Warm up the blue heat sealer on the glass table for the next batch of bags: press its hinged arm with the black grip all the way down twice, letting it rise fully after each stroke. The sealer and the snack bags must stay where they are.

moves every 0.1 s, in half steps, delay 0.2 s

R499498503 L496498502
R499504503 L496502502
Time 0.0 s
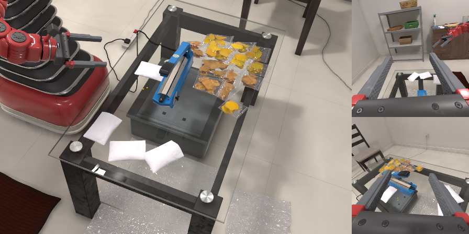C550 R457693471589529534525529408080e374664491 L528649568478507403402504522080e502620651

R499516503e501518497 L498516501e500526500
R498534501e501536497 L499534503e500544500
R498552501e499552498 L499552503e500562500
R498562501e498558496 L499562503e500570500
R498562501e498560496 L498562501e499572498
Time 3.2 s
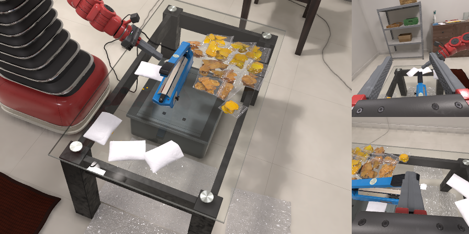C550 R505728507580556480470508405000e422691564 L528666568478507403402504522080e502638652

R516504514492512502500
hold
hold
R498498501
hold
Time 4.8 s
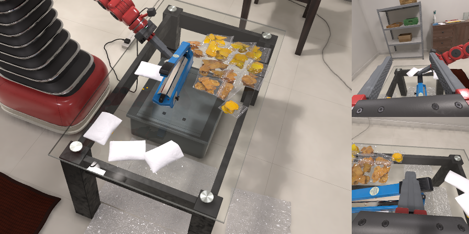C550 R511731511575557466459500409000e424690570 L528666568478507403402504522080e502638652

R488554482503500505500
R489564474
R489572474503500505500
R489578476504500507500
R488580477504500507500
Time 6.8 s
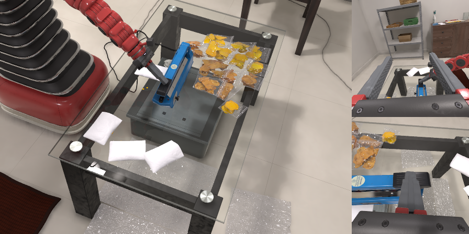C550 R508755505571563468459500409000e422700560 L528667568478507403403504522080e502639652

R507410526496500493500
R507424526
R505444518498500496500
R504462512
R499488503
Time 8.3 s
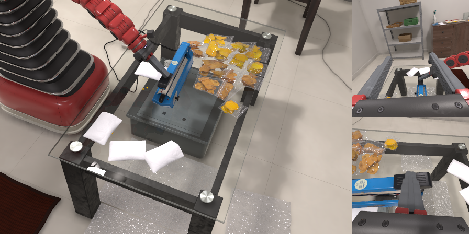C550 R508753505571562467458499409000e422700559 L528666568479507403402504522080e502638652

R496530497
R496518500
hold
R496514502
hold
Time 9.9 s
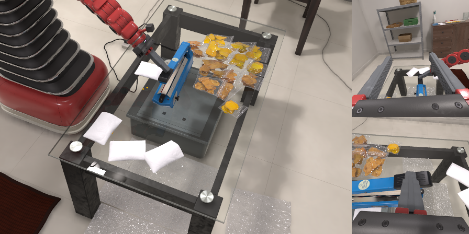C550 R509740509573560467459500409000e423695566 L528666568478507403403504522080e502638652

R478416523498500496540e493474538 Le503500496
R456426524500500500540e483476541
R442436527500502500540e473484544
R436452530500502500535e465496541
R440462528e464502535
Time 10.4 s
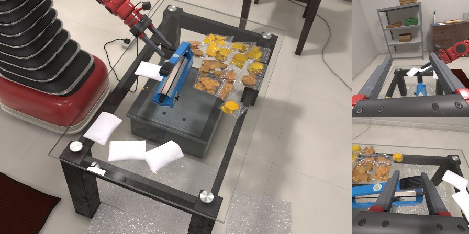C550 R504723514575558467459500409060e421689575 L528666568478507403403504522080e502638651

R452474521
R465484514
R479492507
hold
hold
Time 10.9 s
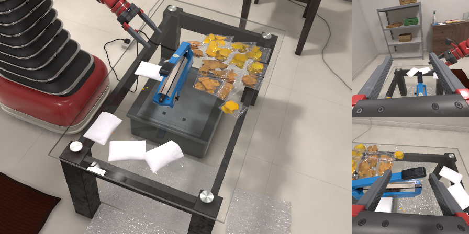C550 R494718518575557466459500409080e414689581 L528666568478507403403504522080e502638651

hold
hold
hold
hold
hold
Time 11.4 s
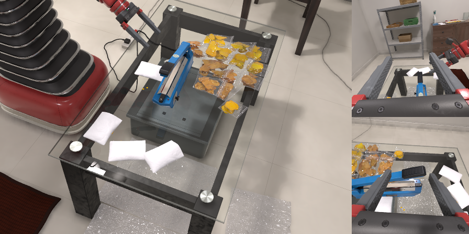C550 R494718519574557466459500409080e414688582 L528666568478507403402504522080e502638652

hold
hold
hold
hold
hold
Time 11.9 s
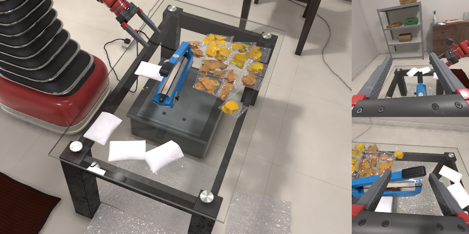C550 R494718519574557466459500409080e414688582 L528666568478507403402504522080e502638652

done
